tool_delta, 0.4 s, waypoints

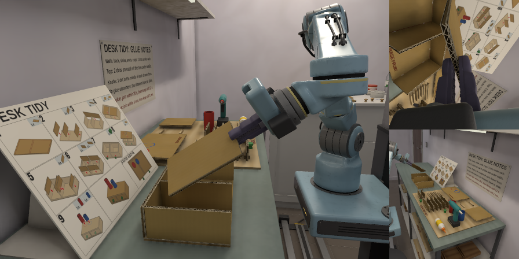R 77 149 487, -82 56 13, -57 -75 -34, 6. Base. Camera 1205, -1 26 96, 100 3 0

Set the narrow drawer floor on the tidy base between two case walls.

R514468521501501499494 B500500500
